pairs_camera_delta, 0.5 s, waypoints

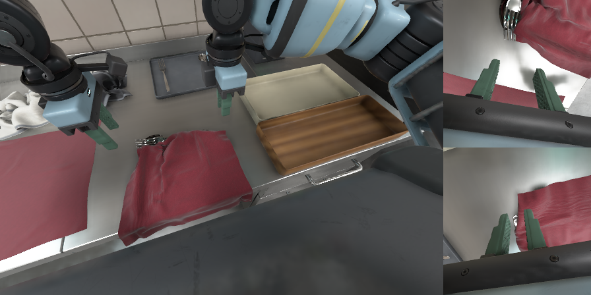R 5 -103 405, -1 54 84, 31 80 -51, 21. L -246 -30 358, 1 53 85, 30 81 -51, 49. Base. Head -17 57. Camera 389, 0 -54 -84

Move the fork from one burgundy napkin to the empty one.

R: position x=-8 y=+29 z=+22 rotation rx=+0.0 ry=+1.6 rz=+2.4 grip=+13 | L: position x=+8 y=+0 z=+25 rotation rx=+3.5 ry=-1.3 rz=+0.7 grip=-7 | base forward=+0 left=+0 turn_left=+0.0
